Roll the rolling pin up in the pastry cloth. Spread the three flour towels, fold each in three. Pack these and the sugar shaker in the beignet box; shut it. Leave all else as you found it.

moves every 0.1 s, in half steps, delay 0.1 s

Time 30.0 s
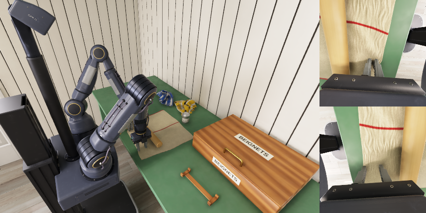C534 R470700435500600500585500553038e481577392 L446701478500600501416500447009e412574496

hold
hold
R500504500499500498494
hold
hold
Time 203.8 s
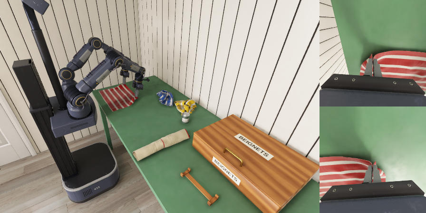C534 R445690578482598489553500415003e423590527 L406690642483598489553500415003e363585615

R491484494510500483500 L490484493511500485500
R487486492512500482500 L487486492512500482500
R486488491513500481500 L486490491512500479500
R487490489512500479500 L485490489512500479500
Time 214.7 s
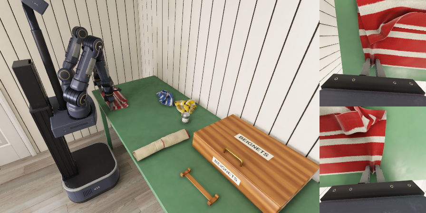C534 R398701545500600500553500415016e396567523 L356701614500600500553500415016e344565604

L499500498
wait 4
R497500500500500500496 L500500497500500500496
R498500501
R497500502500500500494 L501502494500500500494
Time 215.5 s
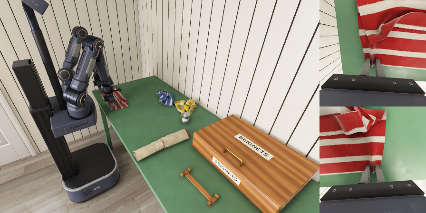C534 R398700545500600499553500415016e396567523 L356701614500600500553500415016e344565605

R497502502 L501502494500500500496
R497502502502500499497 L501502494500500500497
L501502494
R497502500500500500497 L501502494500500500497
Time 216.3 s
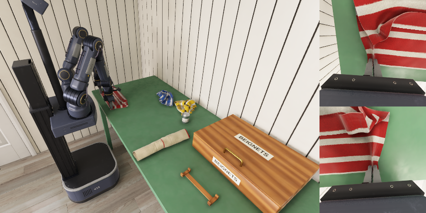C534 R397701546500600500553500415002e395567524 L357701613500600500553500415003e345565604

R500502500500500500504
hold
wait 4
R505486504 L504488502
R512470506 L509472506
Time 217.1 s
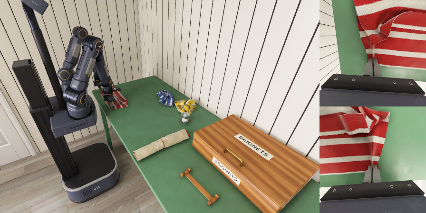C534 R398700547500600500553500415003e396567523 L357700613500600500553500415003e344565603

R515460507 L512462506
R515460507 L512458506
R515460507 L511460509
R516462508 L513462511
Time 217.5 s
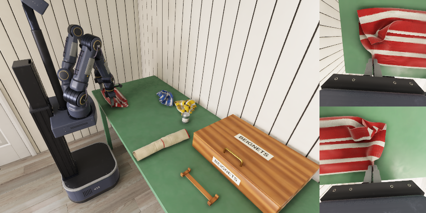C534 R401691548500600500553500415003e396563513 L360692615500600500553500415003e337560598

R526458516502500499500 L523456515502500499500
R535452521504500495500 L535452521504500495500
R539452524504500495500 L539452524504500495500
R540450525504500495500 L542450524504500495500
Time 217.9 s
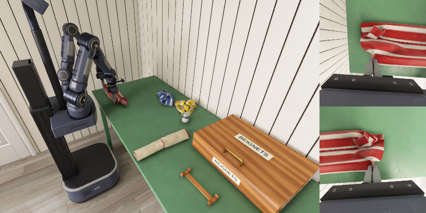C534 R407683552502600501553500415003e396561508 L365683619502600501553500415003e331557596

R542450527504500495500 L543450526504500495500
R540450525504500492500 L540450525505500494500
R540450525504500492500 L540450525505500494500
R539450524504500495500 L539450524504500495500
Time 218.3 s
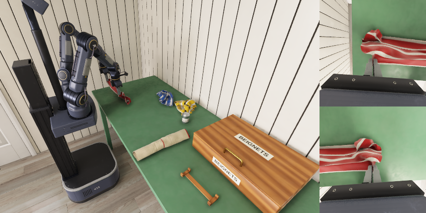C534 R416672558507600504553500415003e396559502 L375672624506600504553500415003e326556594

R541452522504500495500 L540450525503500493500
R542450524504500495500 L542450524503500493500
R540450525503500493500 L540450525505500494500
R540450525503500493500 L540450525505500494500
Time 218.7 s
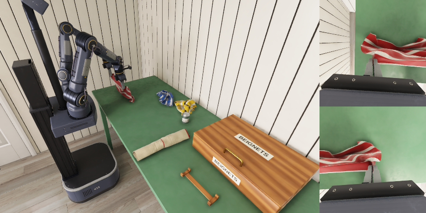C534 R425661564510599507553500415003e395559500 L384662630511599506553500415003e324556594

R540450525505500494500 L540450525504500495500
R540452525505500494500 L539452524504500495500
R539460524504500495500 L539460524504500495500
R536468523504500495500 L539468524503500493500
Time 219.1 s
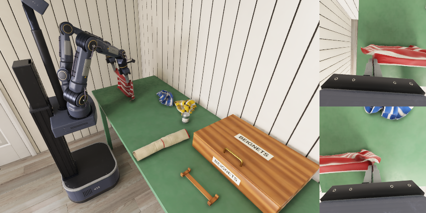C534 R434651569515598510553500415003e396559499 L393651636514598509553500415003e325556594

R536472523504500492500 L539472524504500492500
R538474522504500492500 L536474523505500494500
R538474522504500495500 L535474521504500495500
R539472524504500495500 L538472522504500495500
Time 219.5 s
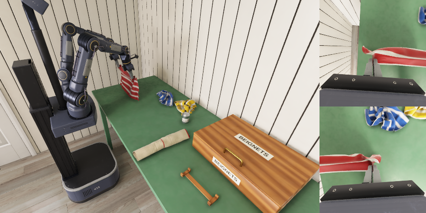C534 R444644575519597512553500415003e398560503 L402645642519597512553500415003e331557595

R538472525505500494500 L538472522505500494500
R536474523504500492500 L536472523504500492500e529508499
R536472523503500493500 L536472523503500493500e530508501
R536472523504500495500 L538472522504500495500
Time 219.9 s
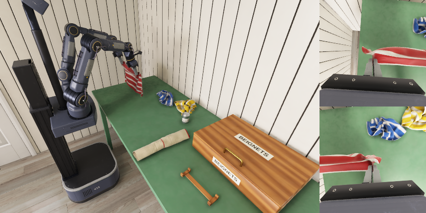C534 R451639580523596515553500415003e399562505 L410640646523596514553500415003e335558595

R538472522504500495500 L538474522505500494500
R538474522505500494500 L536472523505500494500
R535472521505500494500 L536472523504500495500
R534474520504500495500 L535474521503500493500
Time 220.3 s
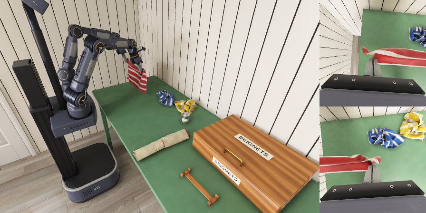C534 R460634585527595517553500415003e402564509 L418634652527595517553500415003e340560596

R521484512502500496500 L521484512
R505494504 L505492504
hold
hold
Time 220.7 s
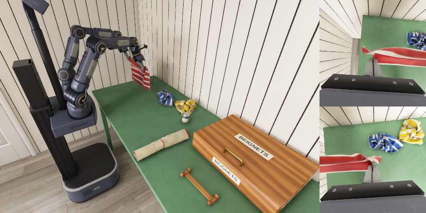C534 R464631588529594518553500415003e403565512 L422631654529594518553500415003e343562597

hold
hold
hold
hold
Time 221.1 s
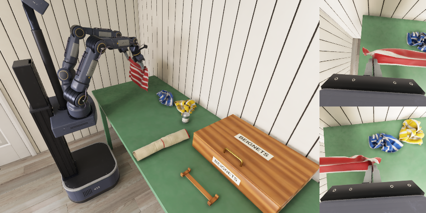C534 R464631588529594518553500415003e403565512 L422631654529594518553500415003e343562597

hold
hold
hold
hold
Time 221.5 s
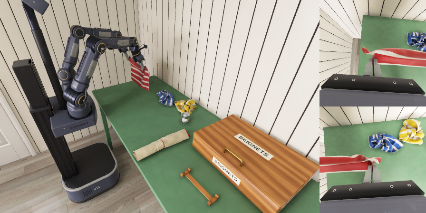C534 R464631588529594518553500415003e403565512 L422631654529594518553500415003e343562597

hold
hold
hold
hold
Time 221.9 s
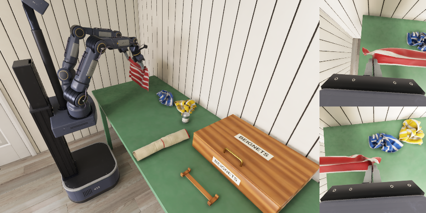C534 R464631588529594518553500415003e403565512 L422631654529594518553500415003e343562597

hold
hold
hold
hold
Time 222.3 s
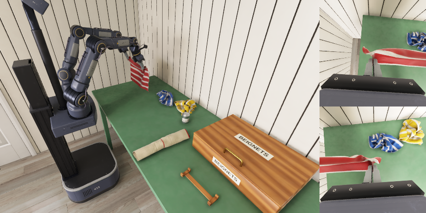C534 R464631588529594518553500415003e403565512 L422631654529594518553500415003e343562597

R499500498 L499500498
R499510498 L499512498501500502500
R500524497498500501500 L499524498500500503500
R500530497498500504500 L499528498
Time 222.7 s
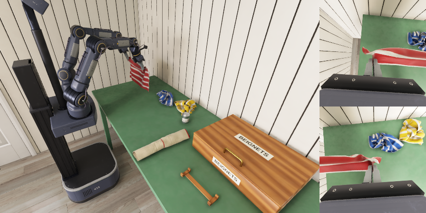C534 R464633588529594518553500415003e404566512 L422633654528594518553500415003e344562597

R499530498 L497528500498500501500
R498528497500500503500 L498528497500500503500
R496528495 L495528496498500504500
R489524491498500504500 L489526491498500504500
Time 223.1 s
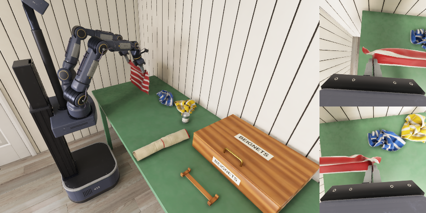C534 R464640587526595517553500415003e406567513 L422641654526595517553500415003e346563598

R477520485496500505500 L477520485498500504500
R470518482496500505500 L472516481498500504500
R470518482498500504500 L470518482498500504500
R472520481498500504500 L472520481496500505500
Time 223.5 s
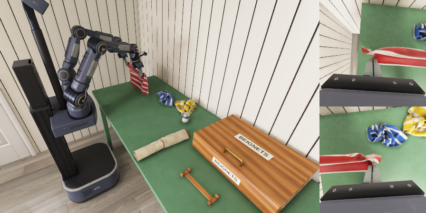C534 R459645585523596515553500415003e405566512 L417645651524596515553500415003e345562598

R473518480496500505500 L472518481496500505500
R472518481496500505500 L472518481496500505500
R470518482498500504500 L472518481496500505500
R470520482498500504500 L472520481
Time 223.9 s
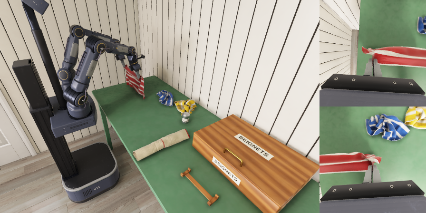C534 R453649581520597513553500415003e404565510 L412649648520597513553500415003e342561597

R470520479496500505500 L470520482498500504500
R469522478495500506500 L468522479497500507500
R468524479496500508500 L468522479496500508500
R468524479497500507500 L468524479495500506500
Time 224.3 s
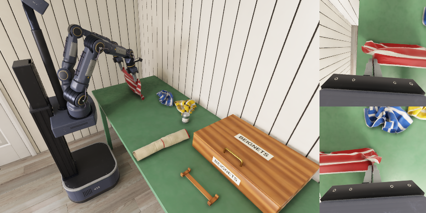C534 R447654577516598510553500415003e402564509 L405654644516598511553500415003e340560596

R468524479496500505500 L468524479495500506500
R466524477495500506500 L466524477496500508500
R466526477496500508500 L466524477496500508500
R468526479496500508500 L466526477497500507500
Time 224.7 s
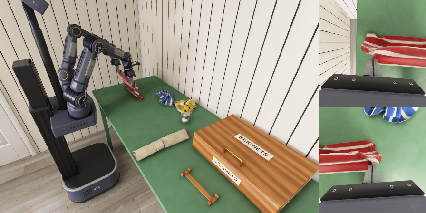C534 R439660572511599507553500415003e402563507 L397660639510599507553500415003e338559596

R466526477495500506500 L466526477496500505500
R466524477495500506500 L466524477495498506500
R466524477497500507500 L465524479496498508500e505500494
R468524479497500507500 L468524479496500508500
